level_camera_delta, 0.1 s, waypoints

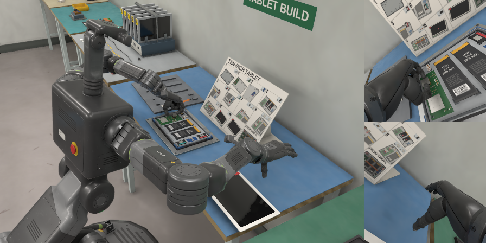R 331 772 923, 37 91 20, 72 -42 55, 96, tips 15 -12 123, 21 106 124, 4 106 125, -13 107 122, -28 104 102. L -31 851 1358, 2 100 -5, -88 -1 -47, 7, tips 18 -31 107, 18 -61 109, 7 -44 66, -10 -41 59, -21 -40 53. Base. Camera 878, 0 55 84, 100 -1 0

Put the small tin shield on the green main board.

R500500500t500500500 L499499501500501501493t500497498i501506498m500500501r500501501l500501501 B500500500
